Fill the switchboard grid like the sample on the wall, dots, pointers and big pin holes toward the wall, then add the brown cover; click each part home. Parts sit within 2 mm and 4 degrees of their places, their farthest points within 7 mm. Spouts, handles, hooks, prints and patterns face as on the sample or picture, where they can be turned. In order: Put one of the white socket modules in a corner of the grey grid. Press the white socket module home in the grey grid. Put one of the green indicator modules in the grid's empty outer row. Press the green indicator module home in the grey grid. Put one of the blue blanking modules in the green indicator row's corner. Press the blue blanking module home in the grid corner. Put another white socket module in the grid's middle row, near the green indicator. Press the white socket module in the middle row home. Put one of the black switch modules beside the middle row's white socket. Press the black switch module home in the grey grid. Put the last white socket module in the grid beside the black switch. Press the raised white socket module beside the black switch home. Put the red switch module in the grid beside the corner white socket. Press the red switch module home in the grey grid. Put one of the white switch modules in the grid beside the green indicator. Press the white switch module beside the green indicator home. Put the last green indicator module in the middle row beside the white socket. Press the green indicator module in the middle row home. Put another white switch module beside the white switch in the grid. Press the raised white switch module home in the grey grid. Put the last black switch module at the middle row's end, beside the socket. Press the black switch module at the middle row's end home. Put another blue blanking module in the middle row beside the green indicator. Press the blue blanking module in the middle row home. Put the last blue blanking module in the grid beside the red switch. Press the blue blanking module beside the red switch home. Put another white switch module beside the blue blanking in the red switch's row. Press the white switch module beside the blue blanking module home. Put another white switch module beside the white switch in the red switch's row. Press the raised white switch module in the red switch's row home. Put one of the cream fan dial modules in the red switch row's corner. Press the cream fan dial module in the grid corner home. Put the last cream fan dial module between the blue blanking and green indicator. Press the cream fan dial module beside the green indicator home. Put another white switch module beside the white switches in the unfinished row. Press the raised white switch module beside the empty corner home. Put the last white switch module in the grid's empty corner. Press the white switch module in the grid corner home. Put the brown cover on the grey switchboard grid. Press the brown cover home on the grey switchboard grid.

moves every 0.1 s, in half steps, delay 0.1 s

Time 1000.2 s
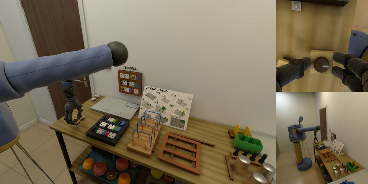C526 R386662453500600500463500407039t500468676i515530678m485530678e474530413

R578474470498536499500e545480399
R577478472498536499500e541486397
R577480472499536497500e539492397
R578482470501536498500e533494396
R579488468501536498500e531498395
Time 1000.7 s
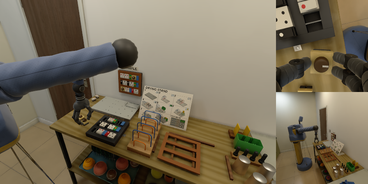C526 R407656445499600500435500424039t500468676i515529678m485530678e485525387

R578496470498534499500e524506404
R561514477498532499500e518518429
R539528484499534497500
R519524494499556497500
R504508497499582497500e507518486
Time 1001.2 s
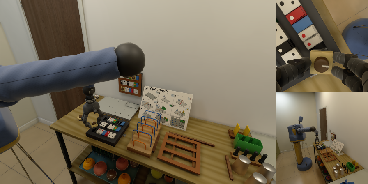C526 R425658438499600500415500448039t500468676i515529678m485530678e491527367

R498498499499596497500e505510489
R496496498499600497500
R496498500498600499500e501512494
R496498500498600499500
R497496501498598499500e502510492
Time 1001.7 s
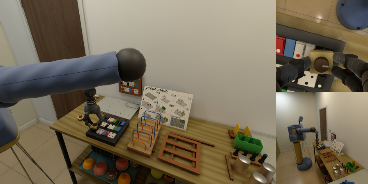C526 R426660438500600500404500527039t500468676i515529678m485530678e491530366

R497496501498598499500
R497498501498600499500e505510489
R496498500499600497500
R496496500499600497500e505508489
R496498498501600498500
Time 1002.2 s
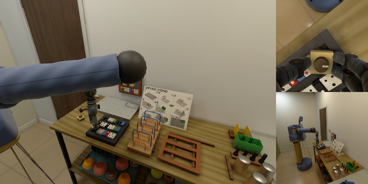C526 R426659438500600500461500592039t500468676i515529678m485530678e492532366

R498498499500600500500e499508488
R496498498498588499500
R497496501498552499500
hold
hold
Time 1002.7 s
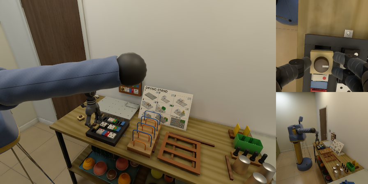C526 R426659438500600500536500593039t500468676i515529678m485530678e492534365

R495500502501502498500
R492504503499504497500
R492512503
R495518502
R496520498
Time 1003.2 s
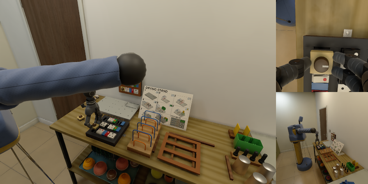C526 R425661439501600499538500592039t500468676i515529678m485530678e492535367

R497518496
R498516499
R497516501
R497522501
R496528500e501520503
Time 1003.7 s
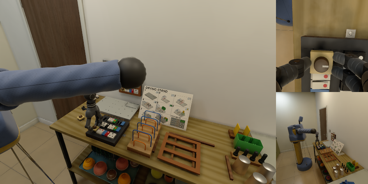C526 R425666438501600499538500592039t500468676i515529678m485530678e492539368

R496520500e502512501
hold
hold
hold
R496504498t500516495i500488497m500489497
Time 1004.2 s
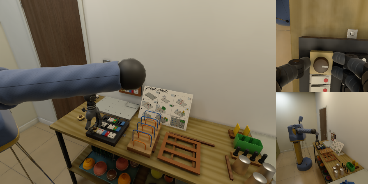C526 R425669439501600500538500592039t500467676i515529677m485529677e492540369

R496498498t500506498i500496499m500496499
R496496500t500499500i500501500m500501500
R496488500t500498500i500502500m500502500
R497458501503500499500t500497500i500503500m500503500
R501430507505500498500t500497500i500503500m500503500
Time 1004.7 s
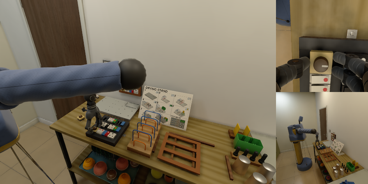C526 R425668439501600499538500592043t500465676i515531677m485531677e492540369

R513440536511500497500t500498500i500505500m500504500e499466479
R524470564513500496500t500499500m500504500e496484498
R517496549
R504506518505500498500
R496514495t500499500
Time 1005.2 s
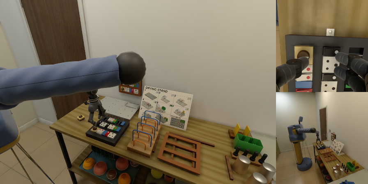C526 R429659448503600507538492592050t500463676i515536677m485536677e492533367

R495518493i500501500
R493526492
R493532492
R496524495m500501501
Rt500497502
